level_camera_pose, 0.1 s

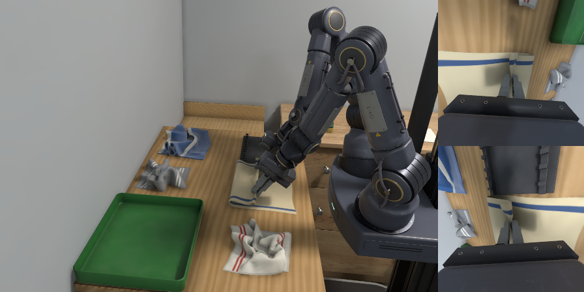R 152 672 1169, -55 83 8, 82 56 -10, 6. L 130 672 1020, -55 83 7, -82 -56 11, 6. Base. Camera 706, 1 46 89, 100 -2 0
R538668542445583508582556490006 L533668505445583507418444511006 B500500500

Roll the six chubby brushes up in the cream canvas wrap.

R539670542445583508583556490004 L534670505445583507418444511004
